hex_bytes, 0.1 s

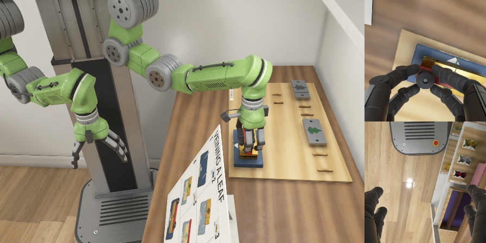R -293 664 710, 0 100 0, 99 0 12, 126, tips 18 -74 147, 18 74 147, -18 74 147, -18 -74 147. L 161 677 751, 0 100 0, -19 0 98, 17, tips 18 16 147, 18 -16 147, -18 -16 147, -18 16 147. Base. Camera 755, -4 61 79, 100 7 0

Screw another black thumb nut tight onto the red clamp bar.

8008008008008008000008008008008008008008008008008008008008008008008027FD530DD3800800800800800800800800800800800800800800800
